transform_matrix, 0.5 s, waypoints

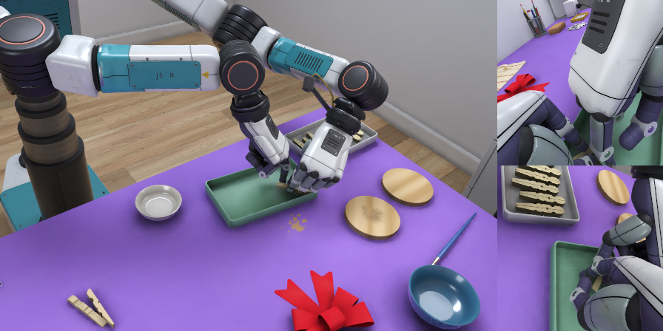R 602 209 792, -19 -26 -95, 70 64 -32, 0, tips 33 78 94, 30 110 115, 5 29 74, -8 26 69, -19 28 64. L 663 259 783, -27 -21 -94, -59 81 -1, 0, tips 17 -40 121, 17 -58 122, 7 -32 70, -8 -29 64, -17 -31 57. Camera 1066 -221 1357, -56 51 -66, 61 79 9
right matrix: -0.686 0.702 -0.188 0.602 0.725 0.638 -0.260 0.209 -0.063 -0.315 -0.947 0.792; gripper: 0.000; thumb: 0.033 0.078 0.094; index: 0.030 0.110 0.115; middle: 0.005 0.029 0.074; ring: -0.008 0.026 0.069; little: -0.019 0.028 0.064
left matrix: -0.759 -0.593 -0.268 0.663 -0.554 0.805 -0.212 0.259 0.341 -0.012 -0.940 0.783; gripper: 0.000; thumb: 0.017 -0.040 0.121; index: 0.017 -0.058 0.122; middle: 0.007 -0.032 0.070; ring: -0.008 -0.029 0.064; little: -0.017 -0.031 0.057

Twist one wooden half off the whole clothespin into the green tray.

right matrix: -0.692 0.685 -0.228 0.598 0.721 0.645 -0.254 0.208 -0.026 -0.340 -0.940 0.782; thumb: 0.032 0.078 0.094; index: 0.030 0.108 0.116; middle: 0.005 0.028 0.075; ring: -0.009 0.026 0.069; little: -0.018 0.028 0.065
left matrix: -0.760 -0.592 -0.269 0.666 -0.552 0.806 -0.213 0.256 0.343 -0.013 -0.939 0.779; thumb: 0.017 -0.067 0.107; index: 0.021 -0.033 0.111; middle: 0.007 -0.032 0.071; ring: -0.008 -0.028 0.063; little: -0.016 -0.031 0.057
